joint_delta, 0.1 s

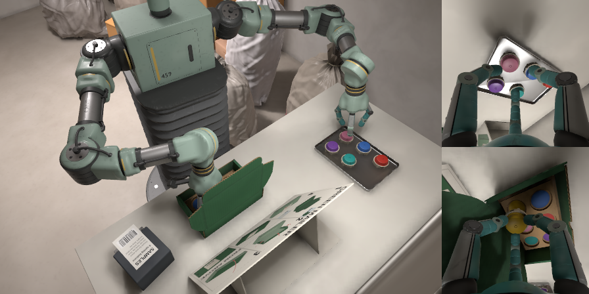R joints 84 26 -87 103 -139 112 84, 504 -90 93, 12 -4 -99, -72 69 -12, 32, tips 0 -23 146, 21 12 146, -21 12 146. L joints 60 75 -60 104 -138 103 68, 459 484 82, 17 8 -98, 27 95 13, 53, tips 0 34 146, 30 -17 147, -30 -17 147. Torso joints 353. Base. Camera 960 -227 937, -58 24 -78, 44 89 -5

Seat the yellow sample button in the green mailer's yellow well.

R464500489484477468504485t501510496i488492495m513493494 L500500500500500500500501i500500500m500500500 B500500500
